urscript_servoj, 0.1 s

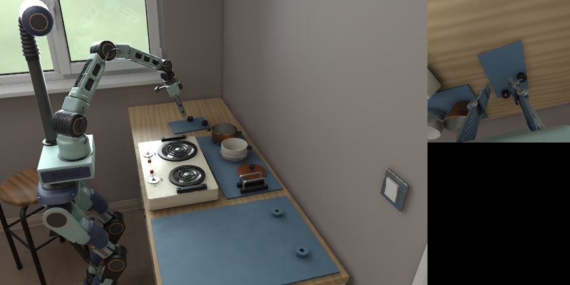R joints -52 42 -22 80 6 45 31, 573 357 115, 31 1 -95, -4 100 0, 48. Torso joints 353. Base. Camera 268 -1572 1009, 21 84 -49, 97 -25 0
servoj([-0.9034, 0.7380, -0.3846, 1.3950, 0.1092, 0.7891, 0.5381])
rq_move(166)
set_torso([0.353])
set_base([0.000, 0.000, 0.0000])

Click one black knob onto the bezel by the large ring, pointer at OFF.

servoj([-0.9116, 0.8597, -0.3899, 1.1924, 0.1041, 0.8386, 0.5940])
